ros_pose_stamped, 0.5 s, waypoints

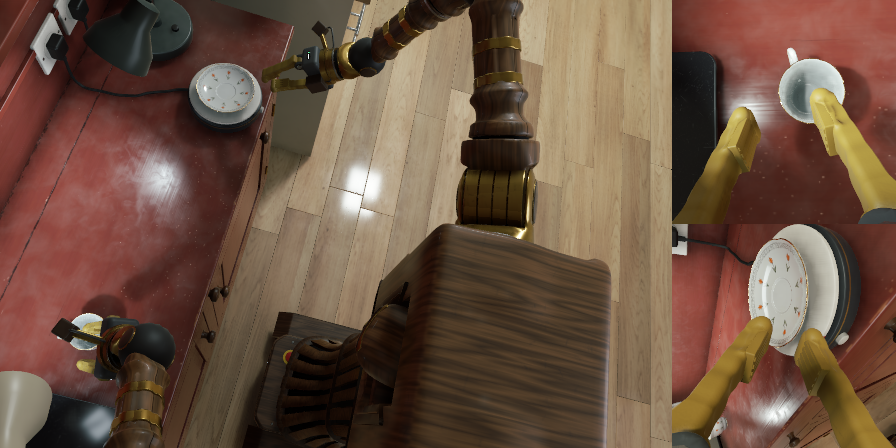R 435 -519 108, 82 15 -55, -55 -10 -83, 20. L 576 76 110, 56 2 -83, 19 -98 11, 40. Camera 318 124 1037, -8 -37 -93, -96 -22 17
right_pose: {position: {x: 0.4353, y: -0.5189, z: 0.1085}, orientation: {x: -0.676, y: 0.566, z: -0.302, w: 0.363}}
right_gripper: {position: 0.0200}
left_pose: {position: {x: 0.5764, y: 0.0759, z: 0.1104}, orientation: {x: 0.949, y: 0.108, z: 0.294, w: 0.023}}
left_gripper: {position: 0.0402}

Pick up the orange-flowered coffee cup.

right_pose: {position: {x: 0.4352, y: -0.5189, z: 0.1087}, orientation: {x: -0.676, y: 0.566, z: -0.302, w: 0.363}}
left_pose: {position: {x: 0.5814, y: 0.0752, z: 0.1089}, orientation: {x: 0.945, y: 0.141, z: 0.295, w: 0.013}}
